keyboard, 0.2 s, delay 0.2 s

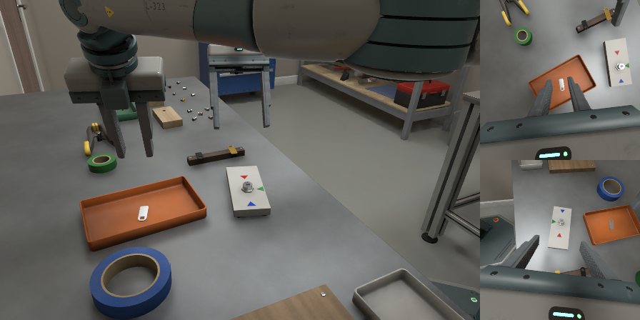R 8 292 692, 7 82 -57, -99 0 -12, 96. L -177 278 538, -4 95 32, 99 0 12, 36. Camera 417, 1 48 87, 100 -2 0

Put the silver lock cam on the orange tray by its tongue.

-
